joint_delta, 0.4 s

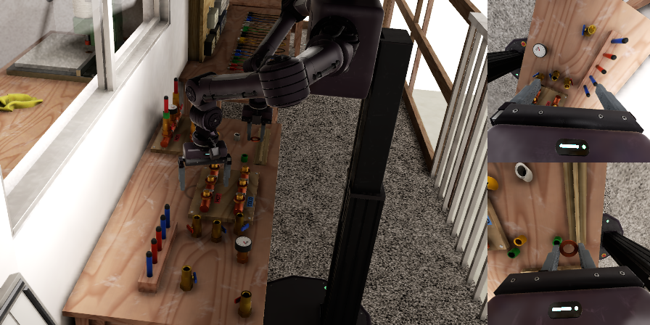R joints 50 66 -101 113 -49 -32 36, 277 -267 99, 0 0 -100, -100 -1 0, 36. L joints 102 70 -124 116 -68 -6 64, 378 319 255, 0 0 -100, 94 34 0, 110. Torso joints 934. Base. Camera 188 1592 1097, 6 -86 -51, -99 -10 6

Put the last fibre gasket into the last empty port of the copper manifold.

R511319519475383447682496 L501501500501499500500500 B500500500
